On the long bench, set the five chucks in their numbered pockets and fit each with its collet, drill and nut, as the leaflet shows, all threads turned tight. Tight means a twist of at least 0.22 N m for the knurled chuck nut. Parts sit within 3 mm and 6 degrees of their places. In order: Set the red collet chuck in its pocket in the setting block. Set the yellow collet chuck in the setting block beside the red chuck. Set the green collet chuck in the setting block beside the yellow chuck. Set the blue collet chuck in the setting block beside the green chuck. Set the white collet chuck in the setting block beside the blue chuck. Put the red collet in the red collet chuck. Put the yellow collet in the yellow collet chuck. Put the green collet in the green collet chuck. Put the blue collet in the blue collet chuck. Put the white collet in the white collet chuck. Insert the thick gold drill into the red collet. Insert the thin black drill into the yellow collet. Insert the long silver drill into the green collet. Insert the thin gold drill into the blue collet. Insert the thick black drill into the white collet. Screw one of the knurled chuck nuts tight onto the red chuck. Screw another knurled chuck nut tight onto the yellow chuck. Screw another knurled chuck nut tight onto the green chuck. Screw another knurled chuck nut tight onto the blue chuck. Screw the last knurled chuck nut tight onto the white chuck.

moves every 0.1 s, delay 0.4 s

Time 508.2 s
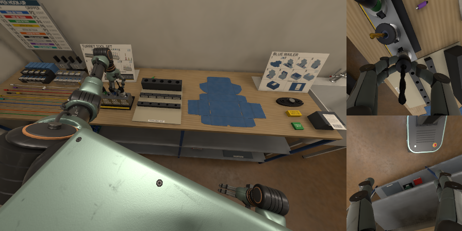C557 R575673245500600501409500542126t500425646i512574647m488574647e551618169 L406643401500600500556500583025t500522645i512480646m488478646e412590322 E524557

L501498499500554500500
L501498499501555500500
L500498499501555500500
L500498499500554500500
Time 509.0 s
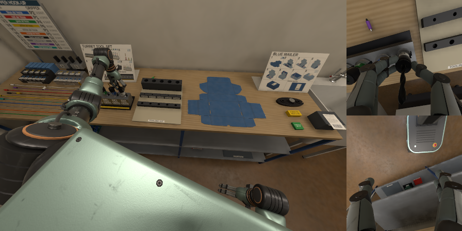C557 R575673245500600501409500542126t500425646i512574647m488574647e551618169 L406643401500600500589500454025t500522645i512480646m488478646e412590322 E524557

L500498499501554500500
L501498499500554500500
L501498499500555500500
L501498500501553500500
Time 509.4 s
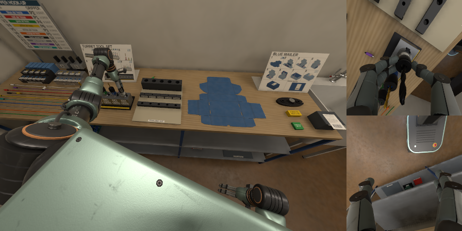C557 R575673245500600501409500542126t500425646i512574647m488574647e551618169 L406643401500600500532500405025t500522645i512480646m488478646e412590322 E524557

L500498499501554500500
L500498499501554500500
L501499499500554500500
L501498500500554500500
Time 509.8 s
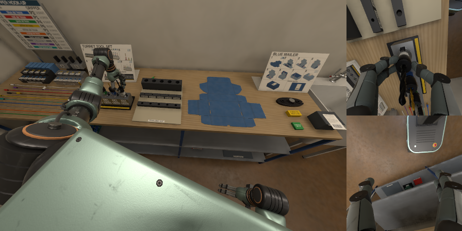C557 R575673245500600501409500542126t500425646i512574647m488574647e551618169 L406643401500600499456499410025t500522645i512480646m488478646e412590322 E524557

L501498499500554500500
L501499499501554500500
L500499499501554500500
L500498499500553500500
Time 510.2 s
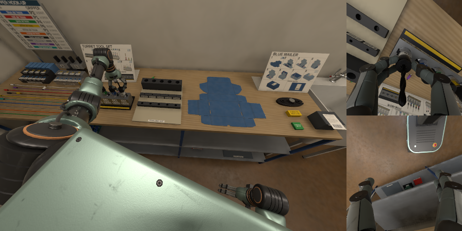C557 R575673246500600501409500542126t500425646i512574647m488574647e551618169 L406643400500600500406500467025t500522645i512480646m488478646e412590321 E524557

L501498500500554500500
L501498500500554500500
L501498500501550500500
L501498499501533501500
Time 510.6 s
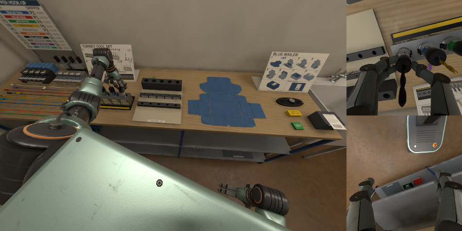C557 R575673246500600501409500542126t500425646i512574647m488574647e551618169 L406643401500600500410500543025t500522645i512480646m488478646e412590321 E524557

hold
L501498499500502500500
hold
hold
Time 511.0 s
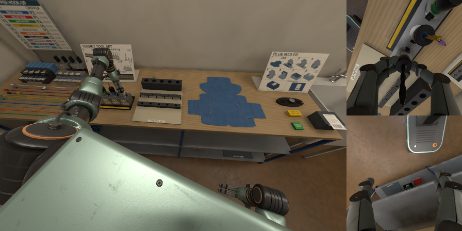C557 R575673245500600501409500542126t500425646i512574647m488574647e551618169 L406643401500600500465500594025t500522645i512480646m488478646e412590322 E524557

Lt500481493i500515495m500515495
Lt500494498i500505499m500505499
Lt500501500i500499500m500499500
L501498499501496500500t500502500i500498500m500498500
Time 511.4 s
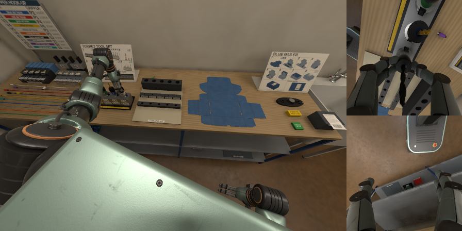C557 R576673245500600501409500542126t500425646i512574647m488574647e551618169 L406643401500600500475500597025t500522645i512480646m488478646e412590322 E524557

L501499499500478500500t500503500i500497500m500497500
L501499498500459500500t500504500i500497500m500497500
L501499498500450500500t500502500
L500498498500446500500t500501500
L500498498500446500500t500501500i500498500
L501498498500446500500i500498500
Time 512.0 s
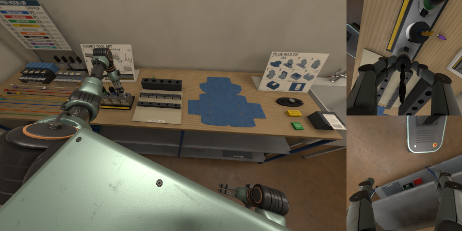C557 R576673245500600501409500542126t500425646i512574647m488574647e551618169 L406643401500600500462500593031t500525645i512477647m488475647e412590322 E524557

L501499498500446500500t500501500i500498500
L501499498500447500500
L501499499500446500500
L501498499500447500500
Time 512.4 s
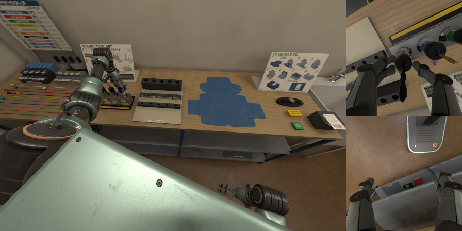C557 R575673245500600501409500542126t500425646i512574647m488574647e551618169 L406643401500600500410500543036t500527645i512475647m488473647e412590321 E524557

L501498499500445500500
L501498499500447500500
L501499499500447500500
L500499499500447500500
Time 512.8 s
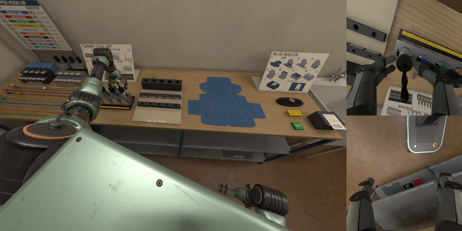C557 R575673245500600501409500542126t500425646i512574647m488574647e551618169 L406643401500600500406500467038t500528645i512473647m488473647e412590321 E524557

L500498499501447500500
L500498499501446500500
L500498499500446500500
L501499499500446500500
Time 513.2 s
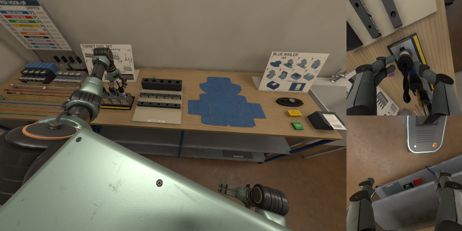C557 R575673245500600501409500542126t500425646i512574647m488574647e551618169 L406643401500600500457500410038t500528645i512473647m488473647e412590322 E524557

L501499499500446500500
L500499499500446500500
L500498499500446500500
L500498498500446500500
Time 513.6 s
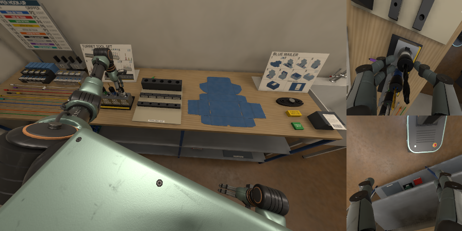C557 R575673245500600501409500542126t500425646i512574647m488574647e551618169 L406643401500600500532500405038t500529645i512473647m488473647e412590322 E524557

L500498498500446500500
L500498498500447500500
L500498499501447500500
L500499499500446500500
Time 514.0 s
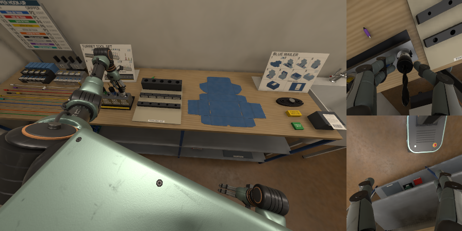C557 R575673245500600501409500542126t500425646i512574647m488574647e551618169 L406643401500600500589500455038t500528645i512473647m488473647e413590322 E524557

L500499498500446500500
L501498498500450500500
L500498498500467500500
hold
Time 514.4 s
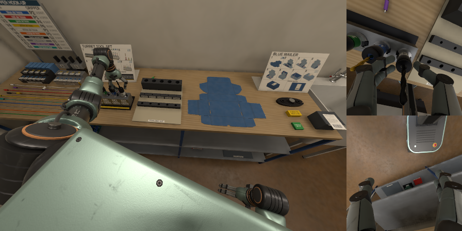C557 R575673245500600501409500542126t500425646i512574647m488574647e551618169 L406643401500600500595500530038t500528645i512473647m488473647e412590322 E524557

hold
hold
Lt500495500i500505500m500506500
hold
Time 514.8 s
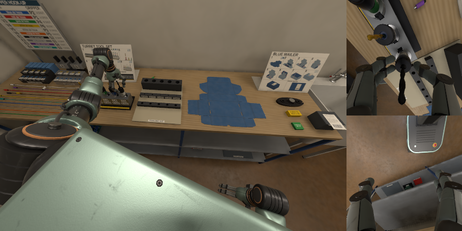C557 R575673245500600501409500542126t500425646i512574647m488574647e551618169 L406643401500600500556500583038t500528645i512473647m488473647e412590322 E524557

Lt500495500i500505500m500506500
Lt500495500i500505500m500500499
Lt500501500i500505500m500500499
Lt500499500i500501500m500502500
Lt500490497i500507498m500510498
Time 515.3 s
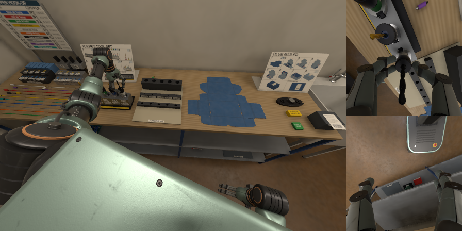C557 R575673245500600501409500542126t500425646i512574647m488574647e551618169 L406643401500600500555500584032t500525645i512476647m488476647e412590322 E524557

Lt500481493i500513495m500516495
L501499499500511501500t500481493i500514495m500516495
L501499499500531501500t500481493i500514495m500517495
L501498499500547500500t500481493i500514495
L501498499500552500500t500480492m500517494
L500498499501553500500i500515495
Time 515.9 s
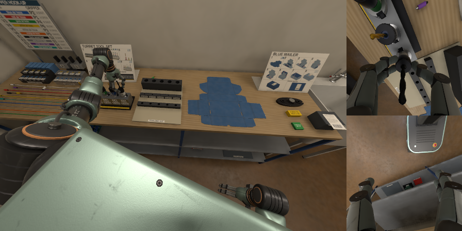C557 R575673245500600501409500542126t500425646i512574647m488574647e551618169 L406643401500600500555500583027t500523645i512480647m488477647e412590322 E524557

L500498499501552500500t500479492m500518494
L500498499500553500500t500478491i500516494m500519494
L500499499500553500500t500475489i500518493m500521492
L500499499500553500500t500474489
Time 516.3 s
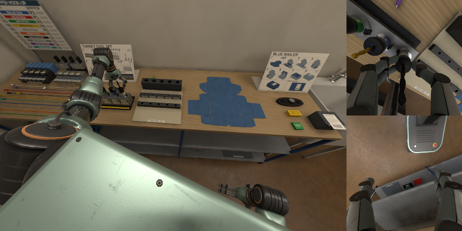C557 R575673245500600501409500542126t500425646i512574647m488574647e551618169 L406643401500600500592500540026t500522645i512480646m488478647e413590322 E524557

L500498499500553500500
L500499499500552500500
L500499499501553500500
L500499499501553500500
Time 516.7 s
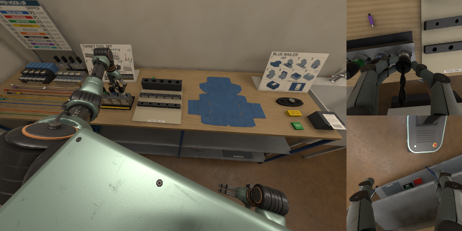C557 R575673245500600501409500542126t500425646i512574647m488574647e551618169 L406643401500600500594500465026t500522645i512481646m488478647e412590322 E524557

L499499499501552500500
L500499500500552500500
L500499500500553500500
L500499500501553500500
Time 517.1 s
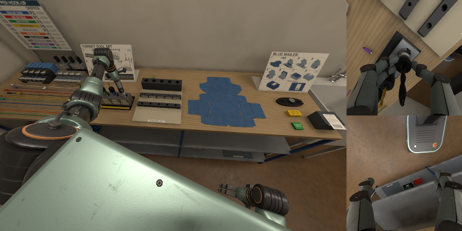C557 R575673246500600501409500542126t500425646i512574647m488574647e551618169 L406643401500600500544500410026t500522645i512481646m488478647e412590322 E524557

L500499500501553500500
L500499500501541500500
L501499500501521500500
hold
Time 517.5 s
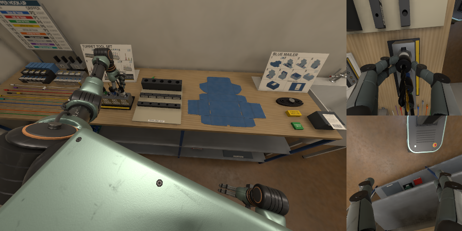C557 R575673246500600501409500542126t500425646i512574647m488574647e551618170 L406643401500600499470499405026t500522645i512481646m488478647e412590322 E524557

hold
L501499500500500500500
hold
hold
